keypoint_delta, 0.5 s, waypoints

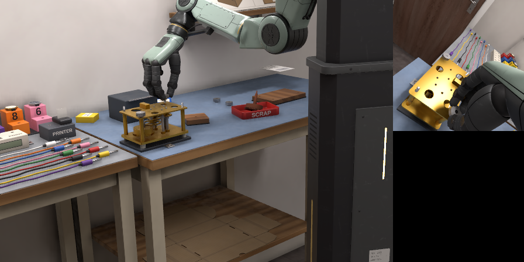R -107 388 1689, 0 100 0, -78 0 -62, 13, tips 19 39 149, 31 72 150, 7 70 150, -14 52 68. Base. Camera 510, -1 29 96, 100 4 0

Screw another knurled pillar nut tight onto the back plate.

R500506500490499492510499508t500518495i498490496m500491496r500500500 B500500500
